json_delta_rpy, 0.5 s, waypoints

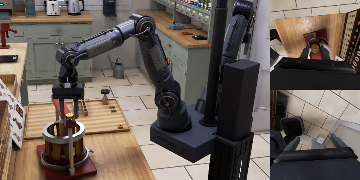R 182 -566 1166, 0 0 -100, 0 -100 0, 110. L 159 639 1135, 0 1 -100, 64 77 1, 38. Base. Camera -883 1291 1704, 68 -64 -36, -68 -73 3

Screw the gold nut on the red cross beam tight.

{"right": {"position": {"x": 0.1, "y": 0.0, "z": 0.0}}, "left": {"position": {"x": -0.2, "y": 0.0, "z": 0.5}, "rotation": {"roll": -0.3, "pitch": -0.1, "yaw": 66.2}}}
